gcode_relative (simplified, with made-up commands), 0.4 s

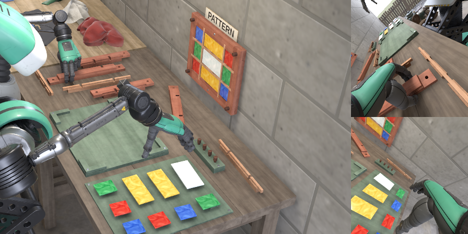R 432 -411 231, 0 0 -100, 100 0 0, 96, tips 15 -12 123, 21 106 124, 4 106 125, -13 107 122, -28 104 102. L 435 392 12, 0 0 -100, 3 100 0, 42, tips 16 -18 124, 24 -75 126, 7 -75 125, -9 -40 59, -21 -40 54. Base. Camera -173 -1449 1159, 43 71 -57, 88 -48 7

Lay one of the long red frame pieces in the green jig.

T2 G91 G1 X18.8 Y-0.1 Z36.6 A0.0 B0.0 C0.0 S55.7
T2 M100 (thumb) -1.1 2.7 0.0
T2 M100 (index) 0.0 -4.0 0.0
T2 M100 (middle) 0.0 -3.9 0.1
T2 M100 (ring) 0.0 0.1 2.0
T2 M100 (little) 0.0 0.0 1.0
